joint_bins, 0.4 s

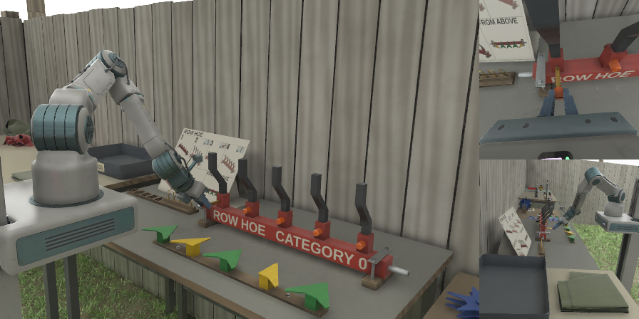R joints -45 66 -44 136 -16 -57 53, 533 12 102, 70 0 -71, 0 -100 0, 16. Torso joints 609. Base. Camera -414 -930 552, 75 63 -22, 65 -76 2

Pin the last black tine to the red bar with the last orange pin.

130 128 128 122 125 132 130 1 129 128 128 128
